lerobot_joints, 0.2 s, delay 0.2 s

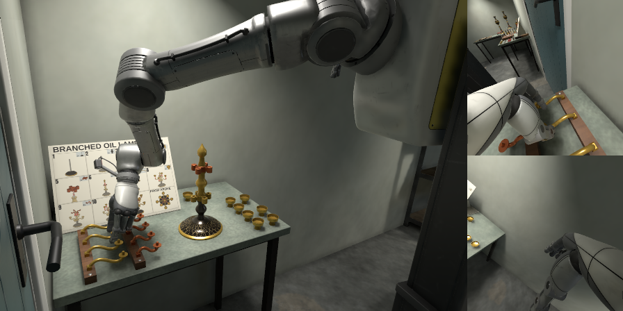R joints 76 71 -50 111 -103 80 -140, 585 -205 547, 0 -7 -100, 96 28 -2, 104, tips 9 -10 133, 25 112 135, 7 113 135, -11 113 131. L joints 41 68 -85 72 89 -81 -146, 397 662 80, -1 34 -94, 97 23 7, 23, tips 14 -24 134, 16 -78 135, 7 -47 80, -11 -44 71. Torso joints 871. Base. Camera -397 569 543, 91 -30 -28, -30 -95 5
{"right_j1.pos": 76.4, "right_j2.pos": 71.3, "right_j3.pos": -49.8, "right_j4.pos": 110.5, "right_j5.pos": -103.3, "right_j6.pos": 80.1, "right_j7.pos": -140.4, "right_grip.pos": 100, "right_thumb_x.pos": 8.8, "right_thumb_y.pos": -10.0, "right_thumb_z.pos": 133.1, "right_index_x.pos": 24.9, "right_index_y.pos": 112.3, "right_index_z.pos": 134.9, "right_middle_x.pos": 6.5, "right_middle_y.pos": 112.7, "right_middle_z.pos": 135.3, "right_ring_x.pos": -11.4, "right_ring_y.pos": 113.1, "right_ring_z.pos": 131.3, "left_j1.pos": 40.8, "left_j2.pos": 67.8, "left_j3.pos": -84.5, "left_j4.pos": 72.4, "left_j5.pos": 89.2, "left_j6.pos": -81.4, "left_j7.pos": -145.9, "left_grip.pos": 22, "left_thumb_x.pos": 14.2, "left_thumb_y.pos": -23.9, "left_thumb_z.pos": 133.8, "left_index_x.pos": 16.2, "left_index_y.pos": -78.1, "left_index_z.pos": 135.1, "left_middle_x.pos": 7.0, "left_middle_y.pos": -47.3, "left_middle_z.pos": 79.7, "left_ring_x.pos": -10.8, "left_ring_y.pos": -43.7, "left_ring_z.pos": 71.5, "t1.pos": 871.4, "forward.pos": 0.0, "left.pos": 0.0, "turn_left.pos": 0.0}

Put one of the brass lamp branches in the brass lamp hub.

{"right_j1.pos": 76.5, "right_j2.pos": 71.2, "right_j3.pos": -49.8, "right_j4.pos": 110.4, "right_j5.pos": -103.3, "right_j6.pos": 80.1, "right_j7.pos": -140.4, "right_grip.pos": 100, "right_thumb_x.pos": 8.8, "right_thumb_y.pos": -9.9, "right_thumb_z.pos": 133.1, "right_index_x.pos": 24.9, "right_index_y.pos": 112.2, "right_index_z.pos": 134.9, "right_middle_x.pos": 6.5, "right_middle_y.pos": 112.7, "right_middle_z.pos": 135.4, "right_ring_x.pos": -11.4, "right_ring_y.pos": 113.0, "right_ring_z.pos": 131.4, "left_j1.pos": 40.0, "left_j2.pos": 65.7, "left_j3.pos": -84.4, "left_j4.pos": 67.7, "left_j5.pos": 89.3, "left_j6.pos": -80.7, "left_j7.pos": -148.6, "left_grip.pos": 20, "left_thumb_x.pos": 14.7, "left_thumb_y.pos": -26.9, "left_thumb_z.pos": 133.8, "left_index_x.pos": 16.2, "left_index_y.pos": -75.0, "left_index_z.pos": 135.2, "left_middle_x.pos": 7.0, "left_middle_y.pos": -47.8, "left_middle_z.pos": 79.5, "left_ring_x.pos": -10.8, "left_ring_y.pos": -43.7, "left_ring_z.pos": 71.6, "t1.pos": 871.4, "forward.pos": -0.1, "left.pos": -0.1, "turn_left.pos": 0.0}
